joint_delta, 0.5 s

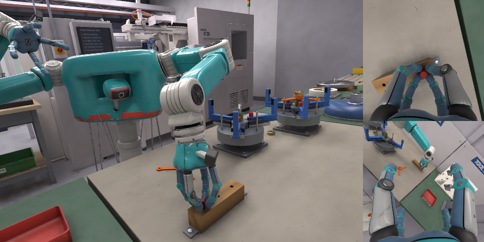R joints 65 41 -8 133 82 -87 127, 368 -80 399, 40 79 -46, 85 -51 -15, 126, tips 0 -73 123, 72 0 123, 0 72 123, -72 0 123. L joints 80 52 -87 63 -93 67 8, 624 364 56, 21 11 -97, 91 -38 15, 16, tips 0 15 123, 13 0 124, 0 -14 123, -15 0 123. Torso joints 454. Base. Camera 982 368 330, -96 -8 -27, -6 99 -9

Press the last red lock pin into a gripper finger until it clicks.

L500501500501500500501484t500484492i475500484m500524485r524500486 B500500500
